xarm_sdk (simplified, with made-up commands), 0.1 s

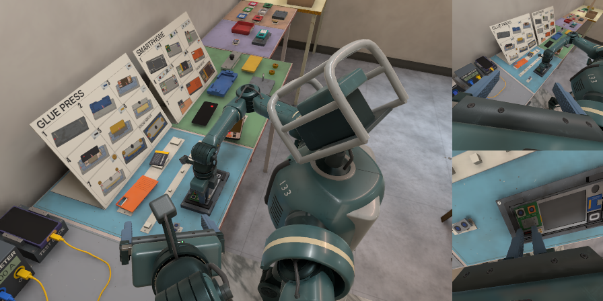R 381 -112 40, 0 0 -100, -13 -99 0, 17. L 293 314 492, 47 -72 -50, -87 -48 -12, 110. Base. Camera 138 585 932, 18 -72 -67, -96 -27 4
right.set_servo_cartesian([381.0, -112.5, 40.1, -179.8, -0.1, -7.2])
right.set_gripper_position(132)
left.set_servo_cartesian([292.8, 313.8, 492.2, -166.2, -58.8, -73.0])
left.set_gripper_position(850)
base.move(0.0, 0.0, 0.0)

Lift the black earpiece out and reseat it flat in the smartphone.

right.set_servo_cartesian([381.7, -110.7, 46.1, -179.7, -1.2, -7.2])
right.set_gripper_position(116)
left.set_servo_cartesian([293.0, 313.8, 492.1, -166.2, -58.8, -73.0])
base.move(-0.1, 0.0, 0.0)
